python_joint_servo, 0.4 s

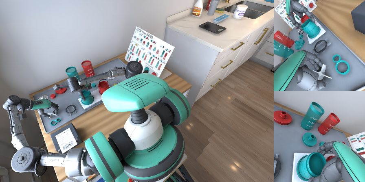R joints 127 -6 -89 74 69 -107 105, 567 114 88, 0 -1 -100, 85 -52 0, 73, tips 16 2 125, 25 90 125, 6 90 125, -10 43 56, -22 41 51. L joints 107 57 -74 64 120 -94 -80, 606 346 26, 0 -1 -100, -1 100 -1, 33, tips 15 -23 124, 24 -71 126, 6 -71 125, -10 -40 66, -22 -39 59. Torso joints 84. Base. Camera -116 193 786, 53 -39 -75, -61 -79 -2
right.servo_j([2.212, -0.104, -1.545, 1.293, 1.209, -1.861, 1.839])
right.gripper.move(0.073)
right.move_thumb(0.016, 0.002, 0.125)
right.move_index(0.025, 0.090, 0.125)
right.move_middle(0.006, 0.090, 0.125)
right.move_ring(-0.010, 0.043, 0.056)
right.move_little(-0.022, 0.041, 0.051)
left.servo_j([1.862, 1.002, -1.292, 1.110, 2.089, -1.643, -1.391])
left.gripper.move(0.033)
left.move_thumb(0.015, -0.023, 0.124)
left.move_index(0.024, -0.071, 0.126)
left.move_middle(0.006, -0.071, 0.125)
left.move_ring(-0.010, -0.040, 0.066)
left.move_little(-0.022, -0.039, 0.059)
torso.move(0.084)
base.move(0.000, 0.000, 0.000)

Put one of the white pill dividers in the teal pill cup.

right.servo_j([2.198, 0.140, -1.529, 1.565, 1.203, -1.490, 1.316])
right.gripper.move(0.085)
right.move_thumb(0.015, -0.003, 0.125)
right.move_index(0.024, 0.097, 0.125)
right.move_middle(0.006, 0.097, 0.125)
right.move_ring(-0.010, 0.040, 0.064)
right.move_little(-0.021, 0.038, 0.057)
left.move_thumb(0.015, -0.023, 0.125)
left.move_middle(0.006, -0.071, 0.126)
left.move_little(-0.021, -0.039, 0.059)
